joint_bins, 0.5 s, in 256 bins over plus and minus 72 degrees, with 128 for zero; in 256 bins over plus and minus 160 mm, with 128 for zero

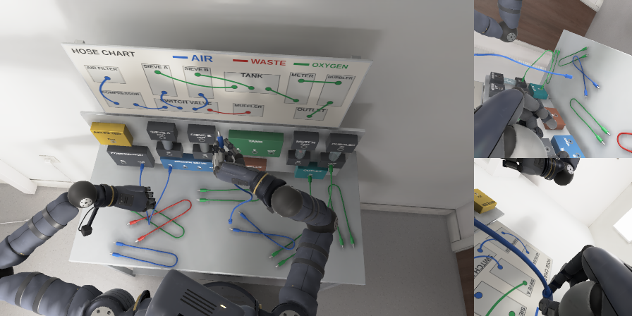R joints 73 20 -20 124 64 -75 -65, 484 -26 648, 94 35 -3, -35 94 -1, 1, tips 17 36 124, 15 59 126, 7 45 62, -10 43 56, -22 42 51. L joints 106 82 -89 128 120 -61 -64, 403 225 369, 42 -8 -90, 17 99 0, 19, tips 15 -23 124, 15 -71 125, 6 -44 74, -10 -40 66, -22 -39 60. Torso joints 816. Base. Camera 83 -102 1442, 42 4 -91, 8 -100 -1

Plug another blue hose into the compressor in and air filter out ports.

128 128 128 128 128 128 128 0 128 128 128 128 128 128 128 128 128 128 128 128 128 128 128 128 128 128 128 128 128 128 49 128 128 128 128 128 128 128 128 128 128 128 128 128 128 128 128 128 128 128
